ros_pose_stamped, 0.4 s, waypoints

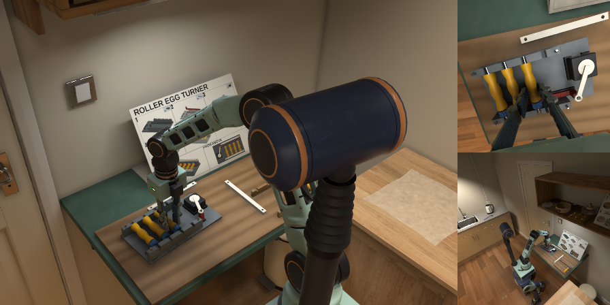R 501 99 57, 0 0 -100, 12 -99 0, 30. Camera -390 561 1030, 64 -49 -59, -60 -80 1
pose: {position: {x: 0.5006, y: 0.0994, z: 0.0574}, orientation: {x: -0.998, y: -0.063, z: 0.000, w: 0.002}}
gripper: {position: 0.0296}

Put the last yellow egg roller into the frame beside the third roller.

pose: {position: {x: 0.4988, y: 0.0887, z: 0.0985}, orientation: {x: -1.000, y: -0.026, z: -0.001, w: 0.002}}
